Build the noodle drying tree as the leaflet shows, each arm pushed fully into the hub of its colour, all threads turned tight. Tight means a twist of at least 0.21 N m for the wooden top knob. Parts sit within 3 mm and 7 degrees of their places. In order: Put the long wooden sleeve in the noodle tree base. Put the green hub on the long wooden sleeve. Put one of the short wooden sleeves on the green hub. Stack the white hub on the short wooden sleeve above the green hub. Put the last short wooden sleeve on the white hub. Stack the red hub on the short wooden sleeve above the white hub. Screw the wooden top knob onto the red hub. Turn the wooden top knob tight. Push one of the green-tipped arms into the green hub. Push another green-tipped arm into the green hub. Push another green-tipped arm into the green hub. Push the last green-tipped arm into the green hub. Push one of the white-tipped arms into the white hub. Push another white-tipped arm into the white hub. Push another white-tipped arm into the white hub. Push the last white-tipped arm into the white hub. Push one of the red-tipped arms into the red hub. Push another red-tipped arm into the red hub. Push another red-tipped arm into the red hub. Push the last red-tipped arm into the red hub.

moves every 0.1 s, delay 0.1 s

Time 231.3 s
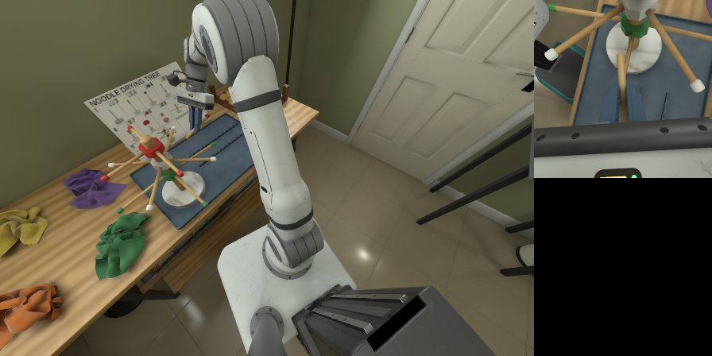C558 R431610371476586454411500545009e487528326

R481480470499519501500
R485489479500511500500
R491496489500505500500
hold
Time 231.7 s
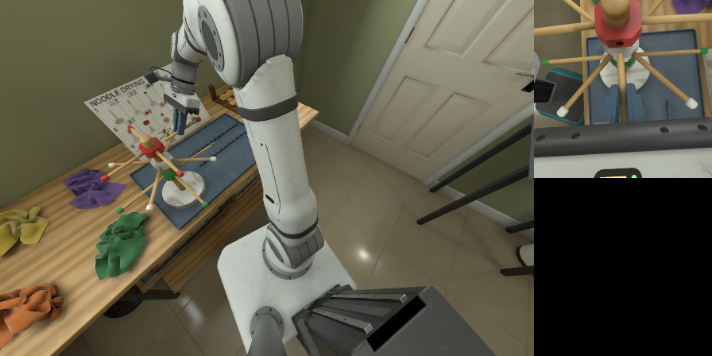C558 R424603360466585461424499565009e492520311

hold
hold
hold
R499500499
R498499498
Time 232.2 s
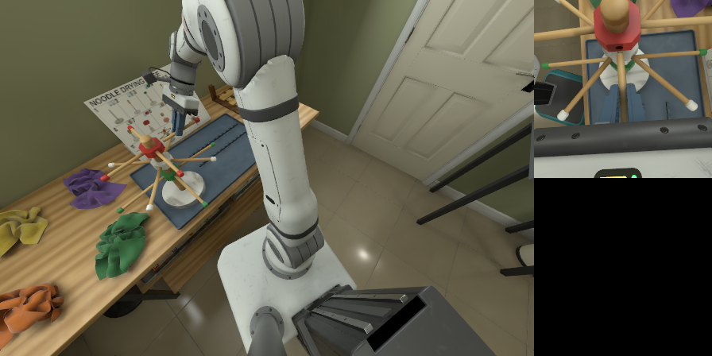C558 R424603359465585461424499566009e493520310

R497499497
R497499496
R497500496
R497500496
